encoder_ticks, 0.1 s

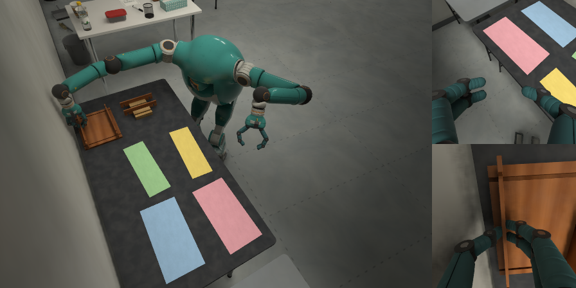R joints 108 65 -67 34 -90 94 30, 650 -480 43, -2 4 -100, -80 60 4, 0, tips 0 -8 144, 12 8 146, -12 8 146. L joints 21 95 38 122 -101 88 -41, 498 422 189, 57 12 -82, 20 -98 0, 56, tips 0 37 134, 12 -36 136, -12 -36 136. Torso joints 317. Base. Camera 1263 549 1136, -58 -23 -78, -41 91 4
3280,2792,1291,2430,1027,3122,2391,0,0,-8,144,12,8,146,-12,8,146,2288,3130,2476,3431,899,3049,1581,56,0,37,134,12,-36,136,-12,-36,136,317,0,0,2048

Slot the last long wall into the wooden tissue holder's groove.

3274,2792,1291,2431,1028,3116,2392,0,0,18,128,12,-15,134,-12,-14,134,2288,3131,2475,3431,899,3048,1582,56,0,38,134,12,-36,135,-12,-36,136,317,0,0,2048
